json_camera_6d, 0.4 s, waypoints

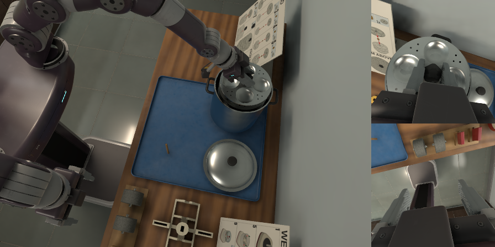R -263 185 607, 0 39 92, -24 89 -38, 94. L 216 -155 833, 69 32 66, -5 92 -39, 33. Base. Camera 971, 0 -39 -92
{"right": {"position": [-0.263, 0.185, 0.607], "rotation": [0.970, 0.222, -0.094, -0.241, 0.895, -0.376], "gripper": 0.094}, "left": {"position": [0.216, -0.155, 0.833], "rotation": [0.726, -0.230, -0.649, -0.054, 0.921, -0.387], "gripper": 0.033}, "base": [0.000, 0.000, 0.000]}

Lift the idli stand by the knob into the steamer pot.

{"right": {"position": [-0.263, 0.185, 0.606], "rotation": [0.970, 0.222, -0.095, -0.241, 0.895, -0.375], "gripper": 0.094}, "left": {"position": [0.213, -0.143, 0.863], "rotation": [0.730, -0.227, -0.644, -0.054, 0.921, -0.386], "gripper": 0.000}, "base": [0.000, 0.000, 0.000]}
